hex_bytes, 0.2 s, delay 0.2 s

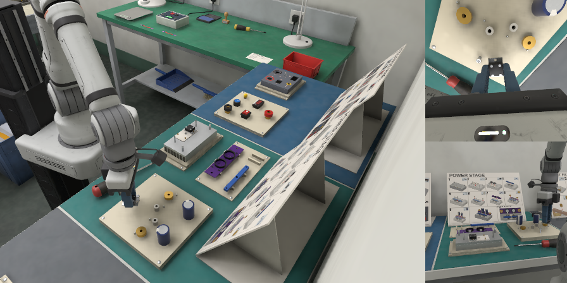R -188 599 485, 0 100 0, 0 0 -100, 24. Camera 671, 2 65 76, 100 -3 0

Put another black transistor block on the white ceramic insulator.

8C85977D28147F4965D5B
